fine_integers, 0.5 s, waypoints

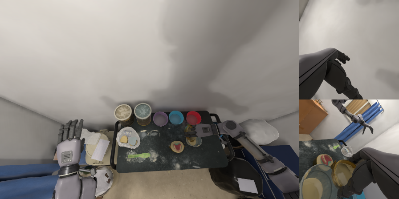R 342 -326 132, 25 35 -90, -4 94 35, 79, tips 16 0 125, 25 96 127, 5 91 126, -12 43 55, -28 40 51. L 405 291 365, 86 16 -49, -51 20 -84, 96, tips 15 12 123, 26 -105 124, 5 -106 125, -16 -106 122, -40 -102 103. Base. Head -10 58. Camera 228 -12 852, 52 -9 -85, -17 -99 0
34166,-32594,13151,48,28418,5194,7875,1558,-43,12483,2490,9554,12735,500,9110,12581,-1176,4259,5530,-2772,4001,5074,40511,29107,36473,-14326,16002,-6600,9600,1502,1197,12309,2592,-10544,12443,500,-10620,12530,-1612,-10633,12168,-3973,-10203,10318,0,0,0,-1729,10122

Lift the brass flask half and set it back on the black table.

34070,-32680,13430,48,27809,6037,6404,1688,3300,12362,2493,8688,12920,500,7447,12357,-1165,4263,5523,-2751,4009,5067,40527,29092,36478,-14325,16001,-6601,9600,1500,1194,12310,2592,-10540,12445,500,-10616,12531,-1612,-10633,12168,-3972,-10201,10319,-1,0,0,-1713,10126
